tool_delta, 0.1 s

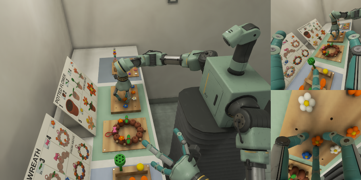R -82 835 938, 0 100 0, 100 0 10, 39, tips 0 -27 146, 23 14 147, -24 14 147. L 72 577 401, -59 7 80, 77 -23 59, 142, tips 0 82 147, 71 -41 147, -71 -41 147. Base. Camera 871, -1 63 77, 100 1 0

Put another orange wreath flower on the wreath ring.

R499500501500500500498t500502500i498498500m502498500 L500500500500500500500 B500500500
